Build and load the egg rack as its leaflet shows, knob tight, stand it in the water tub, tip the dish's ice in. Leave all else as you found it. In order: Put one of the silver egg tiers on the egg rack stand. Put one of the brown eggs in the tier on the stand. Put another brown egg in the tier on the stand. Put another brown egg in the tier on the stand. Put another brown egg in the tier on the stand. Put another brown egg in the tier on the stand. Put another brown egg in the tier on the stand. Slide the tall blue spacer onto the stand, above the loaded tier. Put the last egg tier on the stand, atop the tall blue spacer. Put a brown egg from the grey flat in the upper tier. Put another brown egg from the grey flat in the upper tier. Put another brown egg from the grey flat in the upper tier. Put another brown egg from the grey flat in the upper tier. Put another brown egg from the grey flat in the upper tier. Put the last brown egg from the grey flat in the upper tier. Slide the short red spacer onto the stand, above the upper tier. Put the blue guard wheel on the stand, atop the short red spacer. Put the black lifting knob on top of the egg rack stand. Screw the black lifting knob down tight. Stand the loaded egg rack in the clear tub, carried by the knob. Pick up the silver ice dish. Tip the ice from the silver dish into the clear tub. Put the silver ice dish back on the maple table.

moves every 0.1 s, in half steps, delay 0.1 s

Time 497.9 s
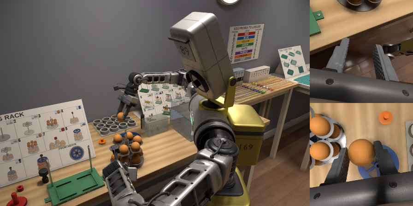C524 R454645519465588469434499575041e538606567 L469661430503569572600500496040e494603327

R497496453498462499500
R497496453498462499500
R497496453500464500500
R496496455500464500500
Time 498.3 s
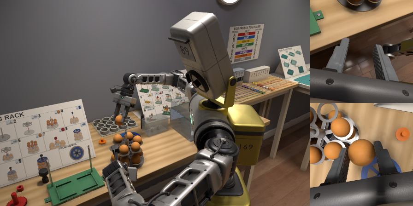C524 R453644509475588460415500553041e529608565 L469661430503569572600500496040e494603327

R498496456500464500500
R498498456500462500500
R498498456500462500500
R498496456500462500500
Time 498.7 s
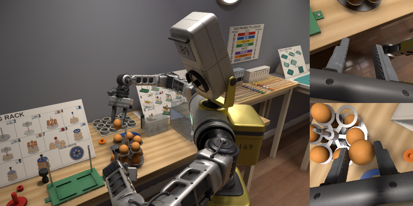C524 R453643499488588455404500527041e520609561 L469661430503569572600500496040e494603327

R498496456500464500500
R498498456500464500500
R498498456500462500500e457496474
R499502459500462500500
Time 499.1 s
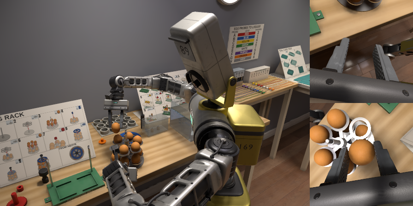C524 R452643490501588453400500498041e510610556 L469661430503569572600500496040e494603327

R498506463500464500500
R501512467500464500500
R503516468500464500500
R504520471500464500500
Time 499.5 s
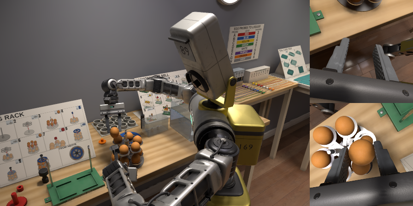C524 R453645482514588455404500470041e501611549 L469661430503569572600500496040e494603327

R504522475500468500500
R501514485500482500500
hold
hold
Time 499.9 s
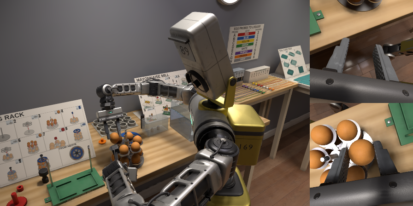C524 R453648478521588458410500456041e498612545 L469661430503569572600500496040e494603327

R502500501
hold
R500504500
R498524499
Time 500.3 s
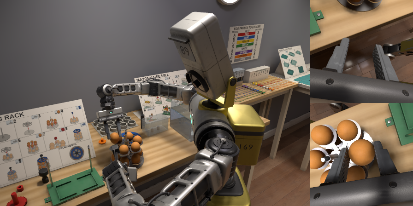C524 R453648478521588458410500457041e498612545 L469661430503569572600500496040e494603327

R498546499
R500550500500498500500
R500540500
R500528500
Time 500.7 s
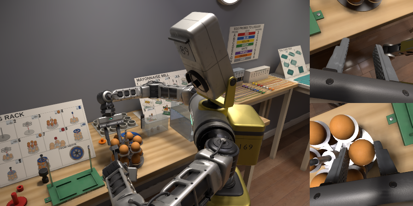C524 R453658478521588458410500456041e498617545 L469661430503569572600500496040e494603327

R500518500
R499510502
R499508502500500500510
hold
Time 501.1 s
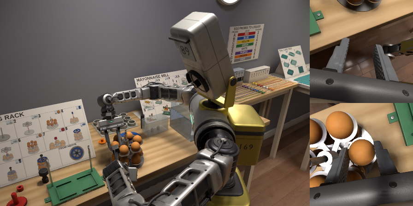C524 R453660478521588458410500456045e499617545 L469661430503569572600500496040e494603327

hold
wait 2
R500498500
hold
hold
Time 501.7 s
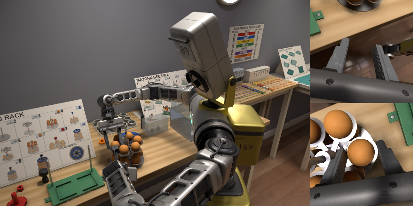C524 R453661478521588458410500456051e499618545 L469661430503569572600500496040e494603327

hold
R500470500 L492500467500488500500
R500438500 L484500431500476500500
R501418498 L480500411500470500500
R501412498 L480500407500468500500
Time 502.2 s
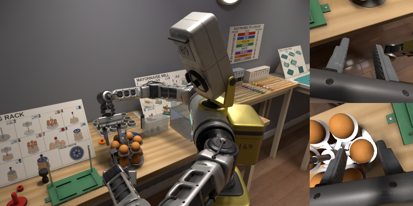C524 R453652479521588458410500456051e498613545 L467661421495569572600500507040e506603319

R500410500 L478502403500466500500
R500414500 L478502401500466500500
R501428498 L477500401500466500500
R501448498 L477500401498466499500
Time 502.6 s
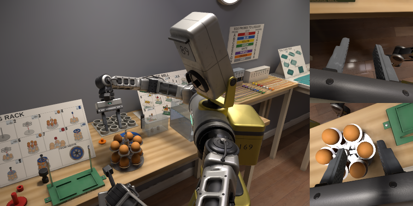C524 R453633478521588458410500456051e496606543 L462661399476569569595500533040e526605311

R500472500 L477502401498466499500
L479502404500468500500
L483500419500472500500
L486500439500478500500
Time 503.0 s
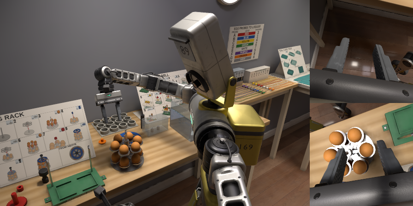C524 R453627478521588458410500456051e495604543 L458661378460569561584500555040e540605309

L492502467e517506502
Re501494503 Le508506502
hold
hold
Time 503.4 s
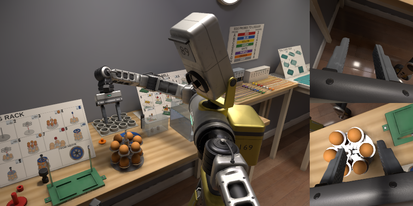C524 R453628478521588458410500456051e495603543 L456661372456569558580500561040e543606309

hold
hold
B501500497
B502500487
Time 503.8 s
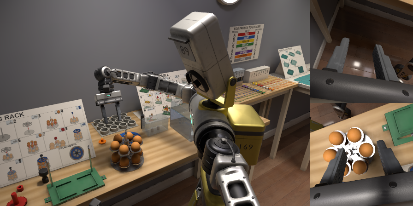C524 R453628479521588458410500456051e495603543 L456661372456569558580500560040e542606309

B504500473
B507500460
R499500502500502500500 B510499449
R499500502 L497500503 B511499439
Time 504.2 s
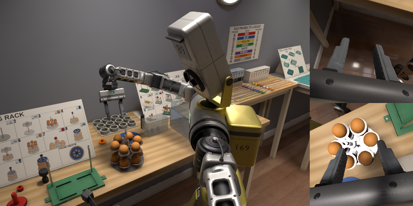C524 R456628491516588456406500467051e505603550 L447661385463569563586500551040e525606312

B512499432
R501500503 B512500428
B513499427
B513499428
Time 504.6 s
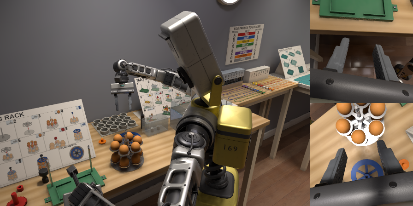C524 R464628513506588453401500488051e525603561 L432661412478569569595500531040e493606323

B512499432
B510500439
B509500449
B507500461
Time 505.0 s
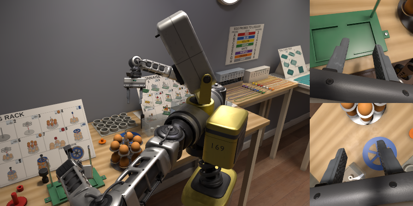C524 R475628531497588453400500507051e544603566 L425661437491569572599500513040e468606339

R498500498 L500500498 B505499474
B502500487
L502498496500498500500
hold
